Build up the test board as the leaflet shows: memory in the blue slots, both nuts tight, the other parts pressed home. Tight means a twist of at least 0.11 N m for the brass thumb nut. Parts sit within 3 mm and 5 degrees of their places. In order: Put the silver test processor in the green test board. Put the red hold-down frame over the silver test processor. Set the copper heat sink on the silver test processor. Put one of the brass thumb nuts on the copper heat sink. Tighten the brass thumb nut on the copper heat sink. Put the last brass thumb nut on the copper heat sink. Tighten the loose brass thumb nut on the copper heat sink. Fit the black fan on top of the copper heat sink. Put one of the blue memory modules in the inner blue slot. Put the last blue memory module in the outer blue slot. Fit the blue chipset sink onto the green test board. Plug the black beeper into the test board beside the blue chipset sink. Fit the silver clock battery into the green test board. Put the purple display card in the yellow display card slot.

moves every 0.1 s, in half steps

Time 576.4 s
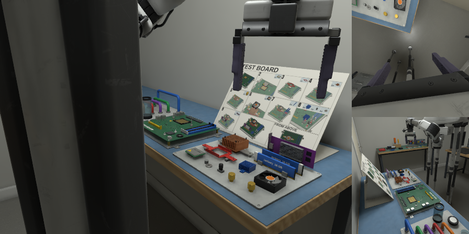C517 R539520351500600500590500456110e479483415

hold
B500501499
B501504496
B502509493
B503514489
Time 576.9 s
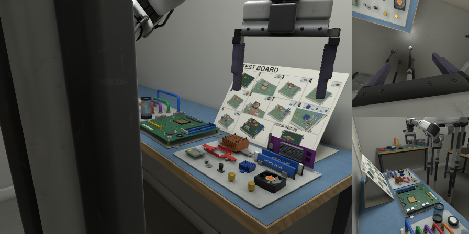C517 R539520351500600500589500455110e480483416

B505519486
B506523482
B507526479
B507529476
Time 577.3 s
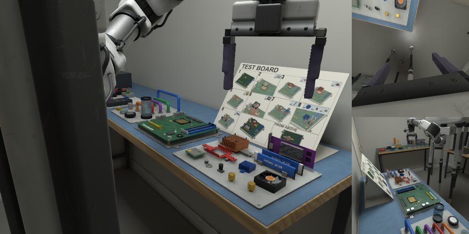C517 R535520352500600500587500450110e479483420

B508533474
B509536472
B510538470
B511540468
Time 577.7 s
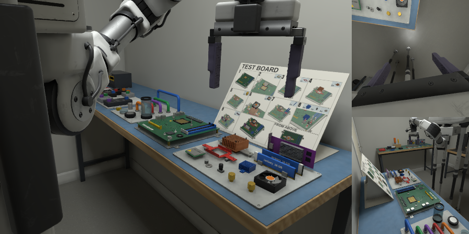C517 R528520354500600500582500443110e479483426

B511542466
B511543465
B511543465
B512543465
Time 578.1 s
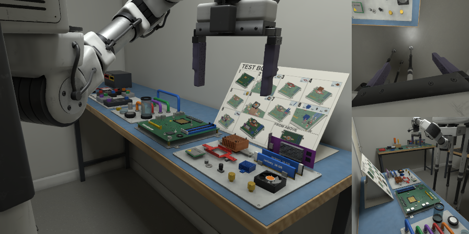C517 R521520357500600500576500435110e480483434

B512543465
B511543466
B510541467
B510539469
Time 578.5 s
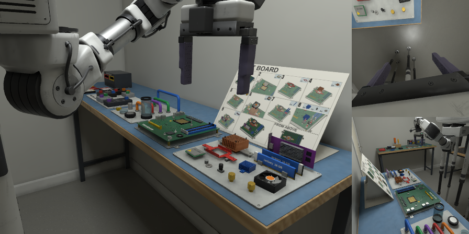C517 R516520361500600500570500428110e481483441

B510537470
B509535472
B508532475
B507528478
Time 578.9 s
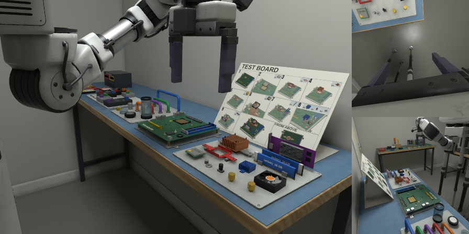C517 R510520365500600500562500422110e483483448

B506524480
B505520483
B504516487
B503512491
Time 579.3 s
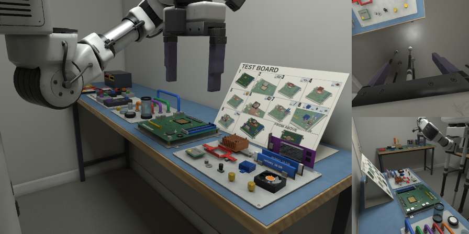C517 R507520367500600500558500419110e484483451

B502508494
hold
hold
hold
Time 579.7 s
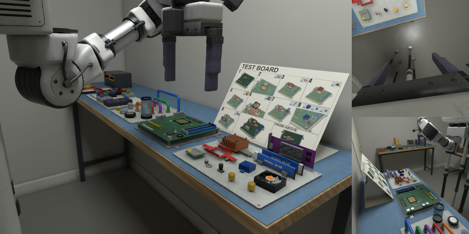C517 R506520368500600500557500418110e484483452

R502508510500494500460
R503518524500486500460
R505530540500476500460
R507540550500468500460
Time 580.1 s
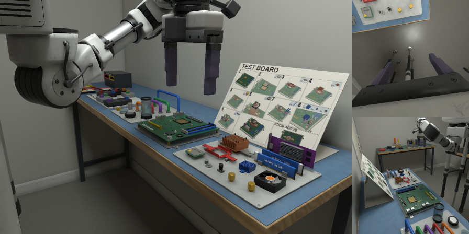C517 R507524372500600500565500424089e481485456

R508546556500464500463
R509546559500462500500
R509546559500462500500
R509546559500462500500
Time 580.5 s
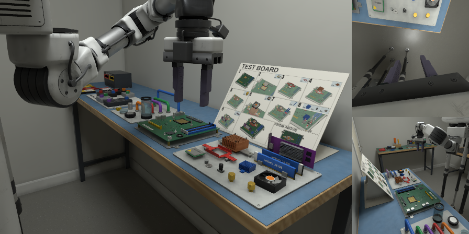C517 R509534385500600500584500445052e470490465

R509546559500462500500
R508546558500464500500
R508548558500464500500
R508548558500462500500
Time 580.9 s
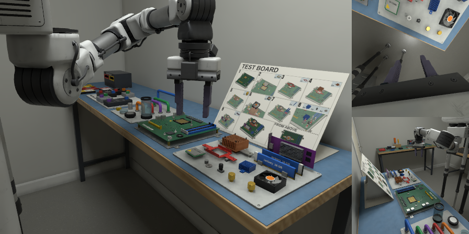C517 R510544398500600500595500470052e459495471

R509548559502462500500
R509548559502464500500
R511548559500464498500
R511548559500462498500
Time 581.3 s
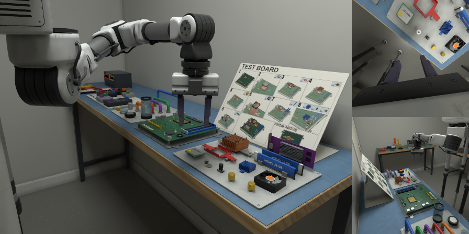C517 R512555411500600500600500498052e450500475

R508548558500462500500
R508550558500462500500
R509550559500462500500
R509552559502464500500
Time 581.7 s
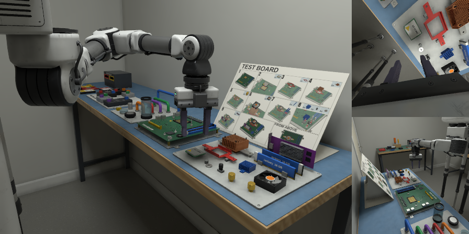C517 R514565423500600500596500526052e442504477

R508554558502464500500
R508554556500464500500
R508548547500470500500
R506542538500476500500
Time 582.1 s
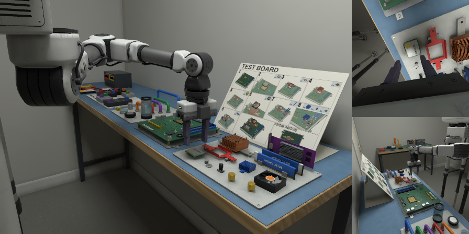C517 R516577435500600500587500550052e437509479

R505528522500486500500
R502516510502494500500
R501506504
hold
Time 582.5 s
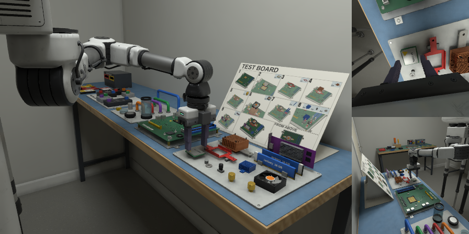C517 R516581438500600501583500556052e437511479

R500500500
hold
hold
R497510503
R495518505500498500500
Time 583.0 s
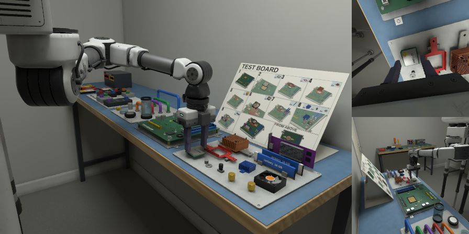C517 R516583439500600501583499556052e437511479

R497520505
R498518500
hold
hold
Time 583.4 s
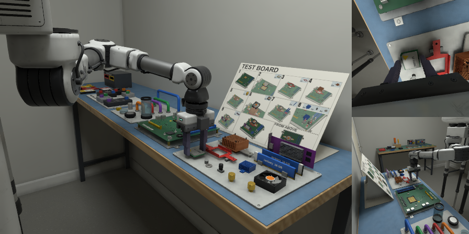C517 R515585439500600501582499557052e436513479

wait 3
R500500500500500500460
R500500500500500500460
R500500500500500500460
hold
R500500500500500500460
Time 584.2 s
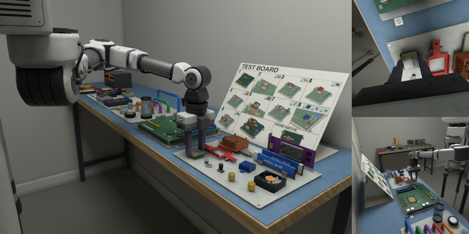C517 R515585439500600501582499557039e436513479

hold
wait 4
R499486506
R498470517
R496462546
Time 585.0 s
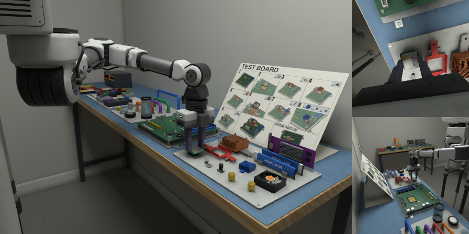C517 R515582441500600501583499556039e435511479

R494462575
R489470592
R489476599
R489482603
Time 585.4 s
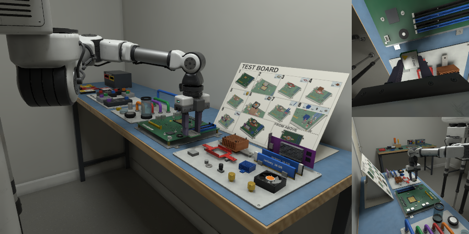C517 R513576459500600500583500556039e425509479

R490486604
R489490603
R489494603
R490498604502498500500
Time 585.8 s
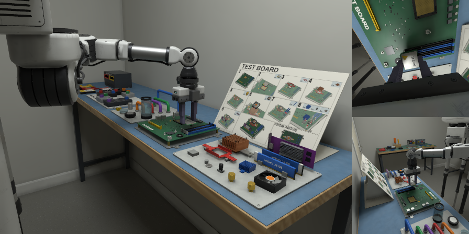C517 R510573481500600500583500556039e421509478

R490502604
R489508603
R489514599
R491522580
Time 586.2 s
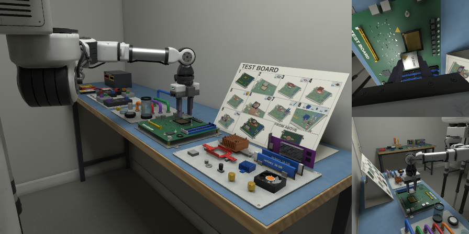C517 R508575503500600500582500557039e421512478

R494528557
R499524531
R501516512
hold
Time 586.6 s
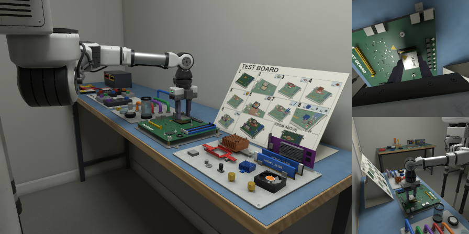C517 R507580511500600501582500557039e423515479

hold
hold
R500500500
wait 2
R498502500
R496506499498500498500
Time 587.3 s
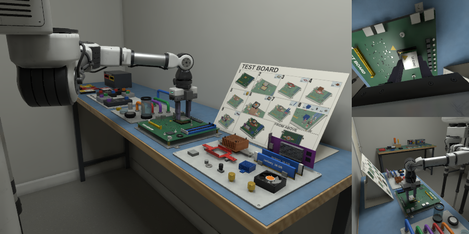C517 R506580512500600501582500557039e423515479

R496508499
R496510499
R498510498
R498508500
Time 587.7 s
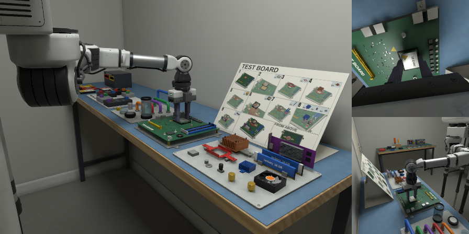C517 R506582511501600500582500557039e422516479

R500504500
hold
hold
R500502500500500500511
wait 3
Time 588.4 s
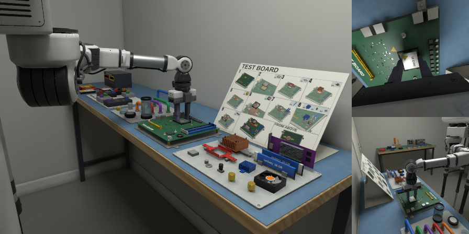C517 R506583511500600500582500557046e422516479

hold
hold
hold
hold
R503484493
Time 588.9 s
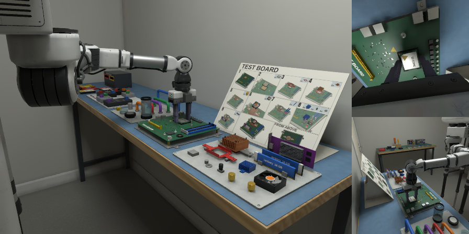C517 R506583511501600500582500557050e422517479

R506468480
R514462452
R524466423
R529470406
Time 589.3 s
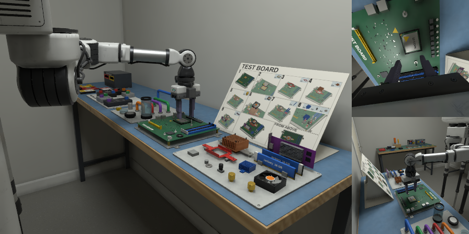C517 R510575499501600500582499557050e422512479

R529476400
R531482397e516490501
R531488397e529496502
R531490397
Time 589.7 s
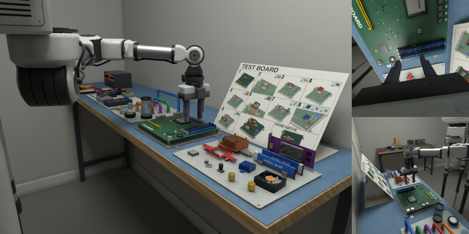C517 R517571477501600500582499557050e426509479

R531492397
R531496395
R531500395500500502500
R531504397
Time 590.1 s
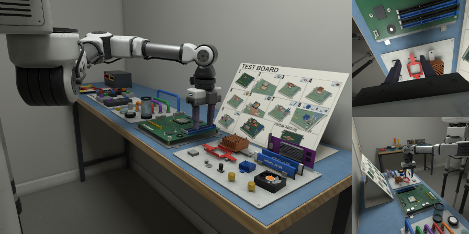C517 R524571454500600501582499557050e435507478

R530508401
R525516419
R518520439
R508520463
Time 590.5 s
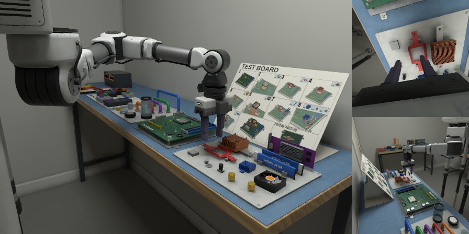C517 R528574438500600501582499557050e447507477

R505514485
hold
hold
hold
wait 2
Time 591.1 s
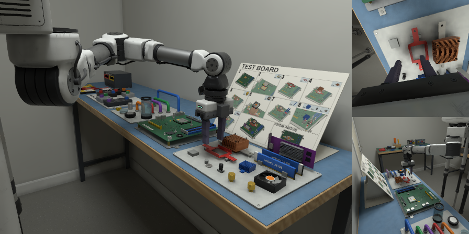C517 R529575438500600501582500557050e449508477

R500516500500500500465
R500530500
R500538500
R498538500
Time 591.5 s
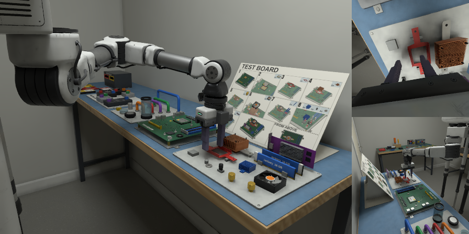C517 R529582438500600501582500557050e449510477

R500530500
R500520500
hold
hold
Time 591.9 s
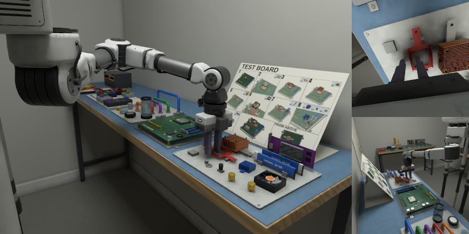C517 R529585438500600501582500557020e450512478

R500500500
hold
hold
R500500500500500500485
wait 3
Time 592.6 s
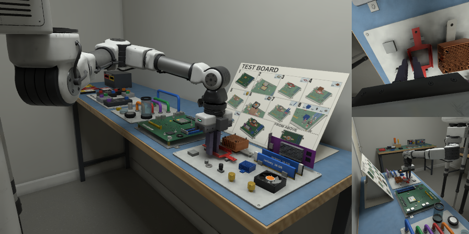C517 R529585438500600501582499557012e450512478

hold
hold
hold
hold
R500482500
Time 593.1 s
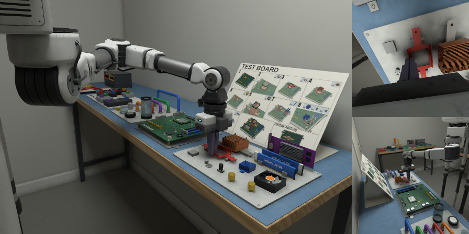C517 R529585438500600501582500557001e450512478

R497464507
R488448531
R478442558
R468452581
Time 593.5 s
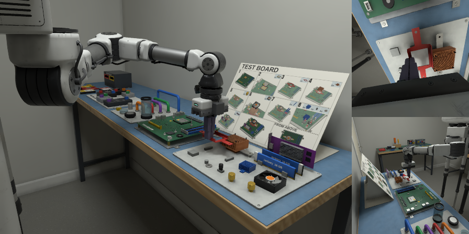C517 R525574446500600501582499557001e444507478

R463466594
R460478601
R459486603
R459492603
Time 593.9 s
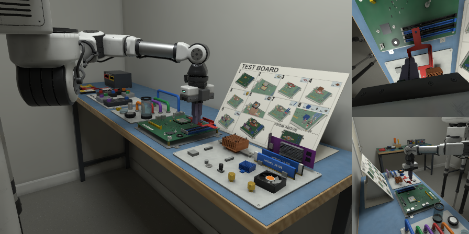C517 R518570465500600500582500557001e429506478

R461496603
R459500603
R459504603
R459508603
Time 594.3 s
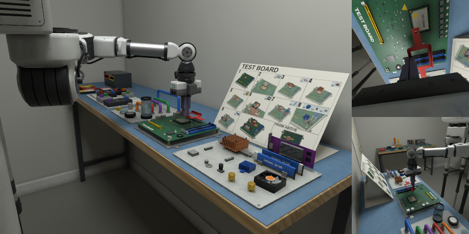C517 R507570490500600500582500557001e419508478

R462512598
R467516585
R475518565
R486516538
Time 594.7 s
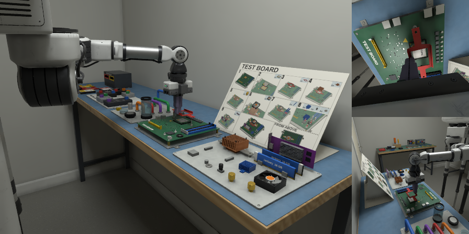C517 R501573506500600500582500557001e416510477

R493512516
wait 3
R500500500
hold
hold
R500502500
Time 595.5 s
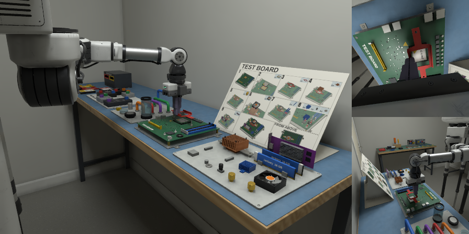C517 R500574507500600500582500557001e416511478

R500506500
R500510500
R500512500
R500512500
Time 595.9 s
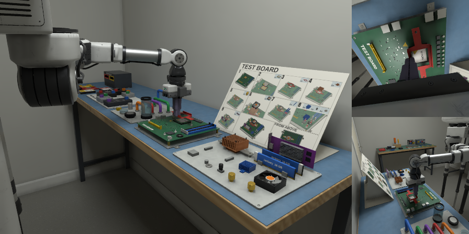C517 R500576508500600500582500557001e416512478

R502512500
R502512500
R500512500
R500512500
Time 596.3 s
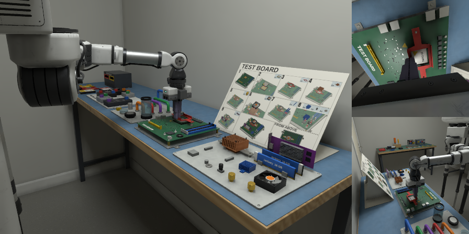C517 R500579507500600500582500557001e416513478

R500510500
R500510500
R500512500e498512500
Re498512500
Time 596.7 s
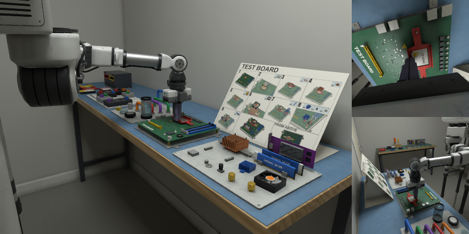C517 R500581507500600501582500557001e416515478

R500504500
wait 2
R500502500500500500540
R500502500500500500540
R500502500498500500540
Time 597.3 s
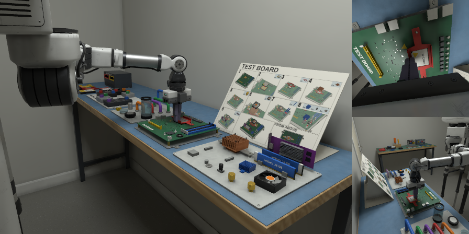C517 R500582507500600501582500557001e416516478

R500502500498500500540
R500502500500500500540
R500500500500500500540
R500500500500500500540
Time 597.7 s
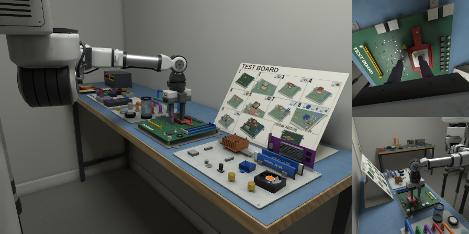C517 R500582508500600500582500557042e416516478

hold
hold
hold
hold
hold
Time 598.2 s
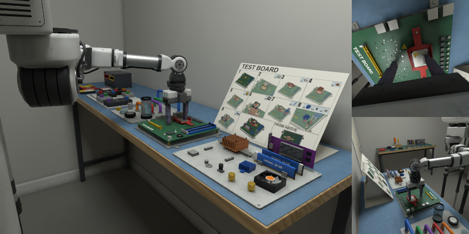C517 R500582507500600500582500557072e416516478

R503486497
R510472490
R527468465
R547472443
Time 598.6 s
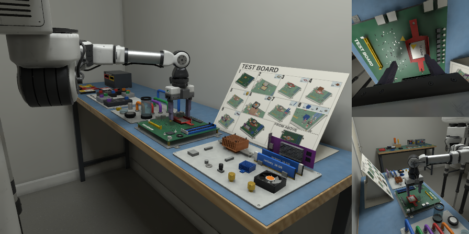C517 R504577502500600500582500557072e417514478

R562478429
R568482424
R567486420
R567486420
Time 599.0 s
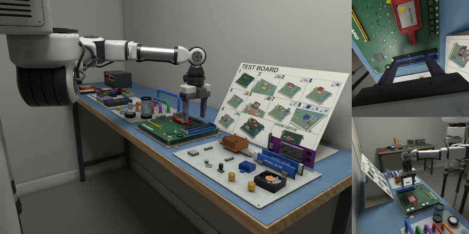C517 R519573486500600500582500557072e428510479

R569490420
R569492420
R569494420
R569496420
